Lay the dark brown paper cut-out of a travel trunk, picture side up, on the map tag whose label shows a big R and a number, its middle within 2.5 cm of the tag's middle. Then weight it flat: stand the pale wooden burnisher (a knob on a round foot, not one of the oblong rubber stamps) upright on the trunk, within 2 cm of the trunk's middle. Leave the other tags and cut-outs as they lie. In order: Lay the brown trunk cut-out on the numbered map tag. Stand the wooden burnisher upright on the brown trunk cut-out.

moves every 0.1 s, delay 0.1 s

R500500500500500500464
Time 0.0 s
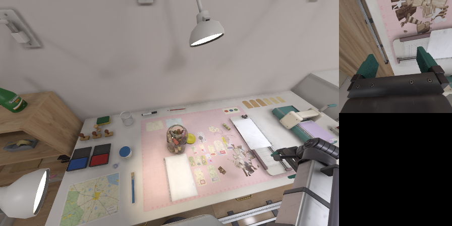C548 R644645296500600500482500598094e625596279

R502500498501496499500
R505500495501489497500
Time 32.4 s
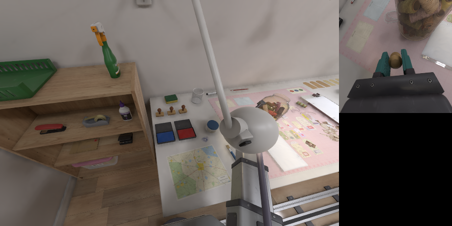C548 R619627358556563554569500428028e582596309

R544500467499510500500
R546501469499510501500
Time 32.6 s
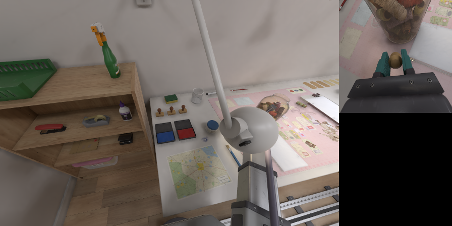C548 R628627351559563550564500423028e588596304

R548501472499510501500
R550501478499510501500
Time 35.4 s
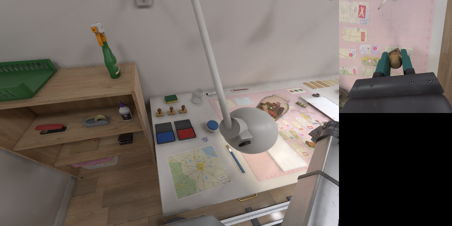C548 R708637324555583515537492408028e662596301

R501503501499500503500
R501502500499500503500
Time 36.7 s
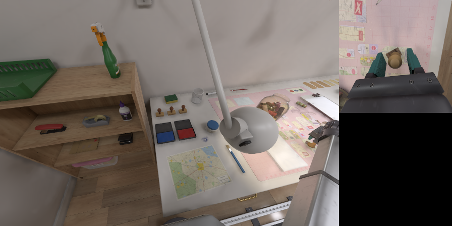C548 R708638324550585514538493408056e664596302

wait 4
R500499500
R500495500e500495500
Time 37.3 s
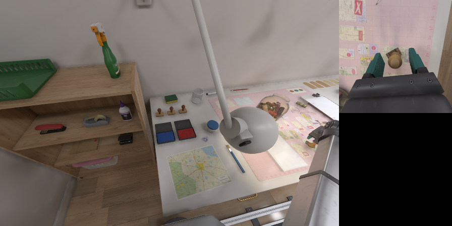C548 R708638324550585514538493408060e664596302

R500488500e500488500
R500479500e499482500
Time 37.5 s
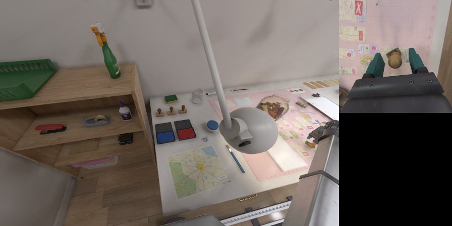C548 R708638324550585514538493408060e664596302

R500473500e498478499
R500470500e497477499
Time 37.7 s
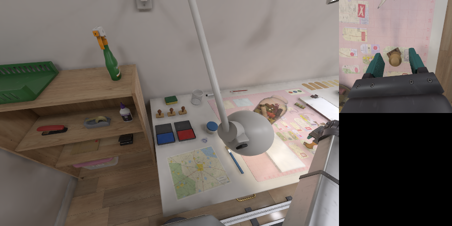C548 R708638324551585514537493408060e664596302

R500471500e498478499
R500473500e499478500
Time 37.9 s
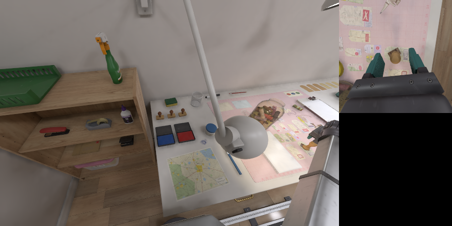C548 R708638324552584514537493408060e664596302

R500475500e501478500
R500481500e503480501
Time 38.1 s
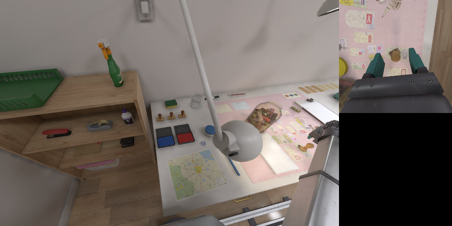C548 R708638324552584514537493408060e663596302

hold
hold
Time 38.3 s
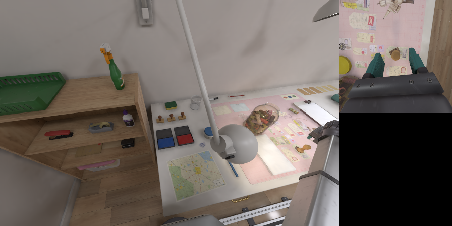C548 R708638324551585514537493408060e664596302

hold
hold
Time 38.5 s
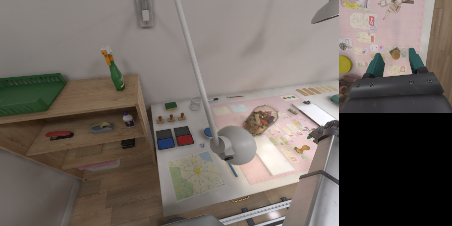C548 R708638324550585514538493408060e664596302

hold
hold
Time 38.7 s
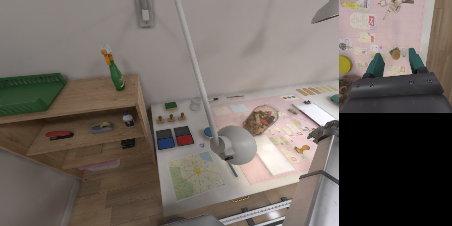C548 R708638324550585514538493408060e664596302

hold
hold
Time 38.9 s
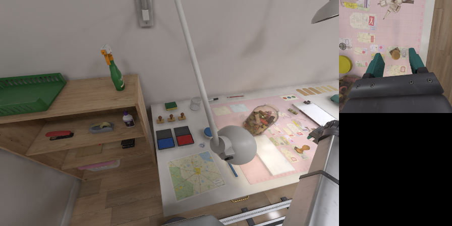C548 R708638324550585514538493408060e664596302

hold
hold
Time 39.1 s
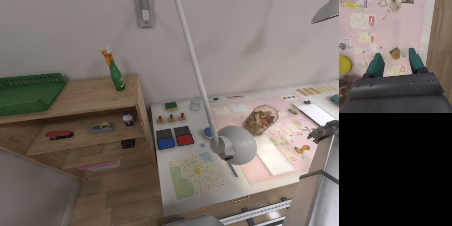C548 R708638324550585514538493408060e664596302

hold
hold
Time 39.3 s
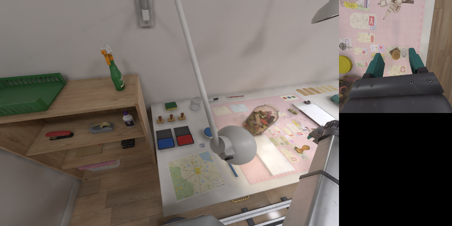C548 R708638324550585514538493408060e664596302

done
